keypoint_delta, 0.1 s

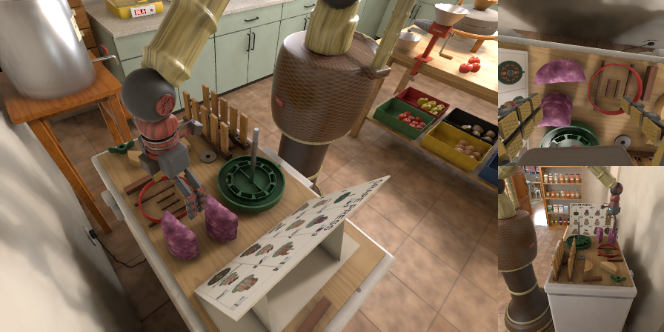R -144 512 368, 0 100 2, -77 -1 64, 132. Base. Camera 674, 4 73 68, 100 -6 0

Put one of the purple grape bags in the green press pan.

R503519454501499499498501495 B500500500
